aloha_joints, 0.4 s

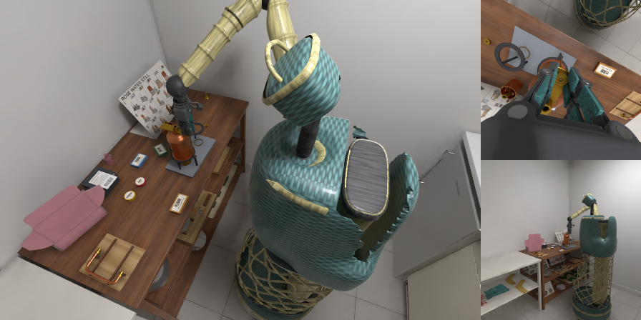R joints 149 37 31 127 -58 -57 47, 571 -195 287, 0 1 -100, -15 99 1, 21. Torso joints 669. Base. Camera 52 490 1091, 23 -58 -78, -94 -35 -1
[2.600, 0.647, 0.546, 2.215, -1.004, -0.989, 0.824, 0.18, 0.669, 0.000, 0.000, 0.000]

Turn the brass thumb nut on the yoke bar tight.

[2.691, 0.492, 0.397, 2.213, -0.845, -0.851, 1.548, 0.00, 0.668, 0.000, 0.000, 0.000]
